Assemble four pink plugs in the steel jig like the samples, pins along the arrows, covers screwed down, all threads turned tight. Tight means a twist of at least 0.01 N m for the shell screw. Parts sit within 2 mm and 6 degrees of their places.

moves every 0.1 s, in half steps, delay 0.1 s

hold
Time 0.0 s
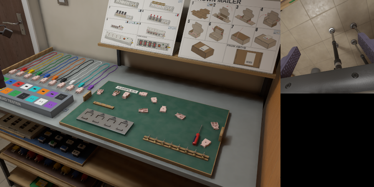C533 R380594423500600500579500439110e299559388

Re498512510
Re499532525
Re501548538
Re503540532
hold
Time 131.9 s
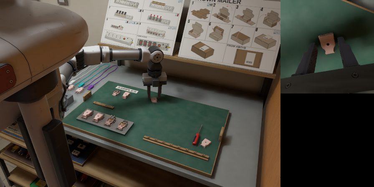C533 R516668507500600500599500511040e430600478

R500512500
hold
hold
R500500500500500500478
hold
hold
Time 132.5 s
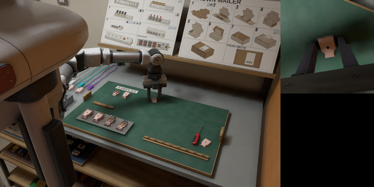C533 R516671507500600501599500511040e431601478

hold
hold
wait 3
R500490500
R499480498500502500500
R492468493500504500500
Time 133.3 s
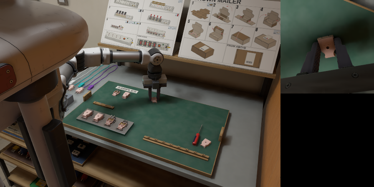C533 R516669507500600500599500511028e430601478

R479464482500506500500
R458464463500512500500
R440468445498518501500
R418474425498526501500
R402482411498530501500e391492480
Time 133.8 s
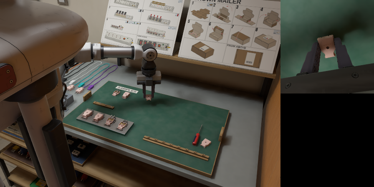C533 R507661499500600501600500501028e421596477

R390492402498534501500
R388500398498534501500
R388504398498534501500
R393506402498534501500
R408508415498530501500
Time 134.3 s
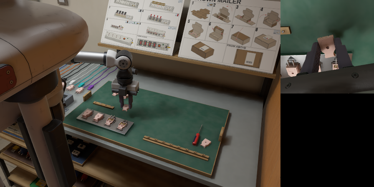C533 R480660475501600501596500472028e392594469

R426510430498524501500
R447510451498516501500
R466510470498510501500
R485506485
hold
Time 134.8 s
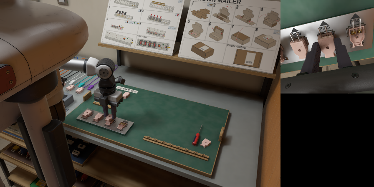C533 R465662461500600500590500457028e376593459

hold
hold
R501508502
R501514502
R501516502
R500514500
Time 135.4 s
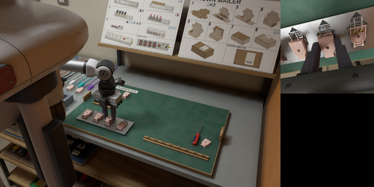C533 R465663461500600500590500457028e375594459

R502510499
R504504498
hold
R500506500
R498508501
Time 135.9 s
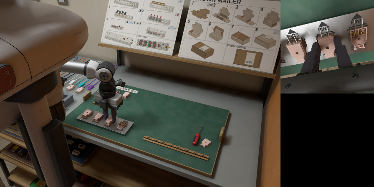C533 R466665461500600500590500457028e376595460

R498512501
R498516501
R498520501
R498520501
hold
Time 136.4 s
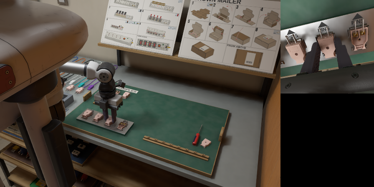C533 R466666461501600500590500457029e376596460

hold
R498508501
R498502501500498500512
hold
hold
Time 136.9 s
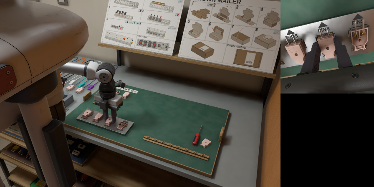C533 R466666461501600500590500457028e376595460

hold
hold
R500498500
hold
R500490500
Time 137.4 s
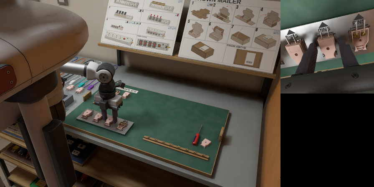C533 R466666461501600500591500458040e375596459

R502482499500502500495
R510480497
R521484493
R543488487500504500500
R566490479500506500500
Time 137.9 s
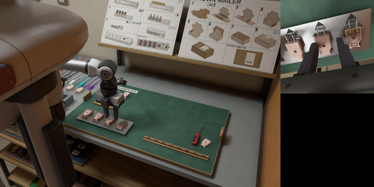C533 R468662460500600500590500457035e377594461

R593490472500510500500
R611492467500510500500
R625492462500512500500
R630494460500512500500e653506542
R632496459500512500500e651510530
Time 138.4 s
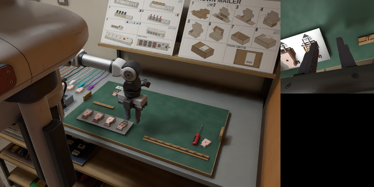C533 R494660452500600500586500449035e403593474

R633500460500512500500
R634502459499514498500
R634504459499514498500
R632506459501512497500
R633506460502512499500
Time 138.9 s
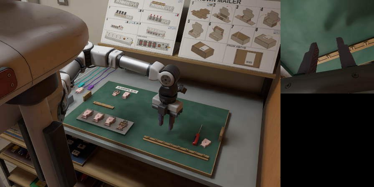C533 R528660442500600500580500440035e441595477

R631508461501512497500
R624510465499512498500
R604510471501510497500
R583510477502508499500
R557510484502506499500
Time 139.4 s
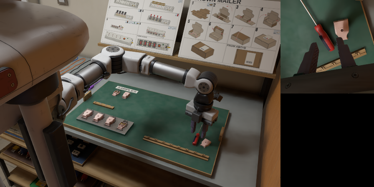C533 R558662433500600500574500432035e472597467

R536510491
R517508498
R505504502499500498500
hold
hold
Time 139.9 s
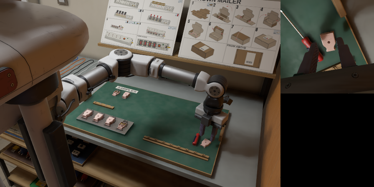C533 R564664431500600500572500431035e480598463

hold
R502510499
R503520496
R503526496
R502524499
R502520499
